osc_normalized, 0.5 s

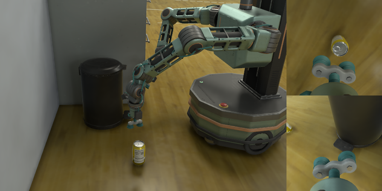R 507 -245 211, 63 40 -67, 54 -84 1, 40. L 646 213 222, 0 0 -100, -98 -20 0, 40. Camera 873 1409 982, -19 -88 -44, -98 21 2

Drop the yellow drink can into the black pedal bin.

[-0.003, -0.017, -0.102, 0.008, -0.005, -0.007, -1.00, 0.003, 0.001, -0.098, 0.000, 0.000, 0.000, -1.00]
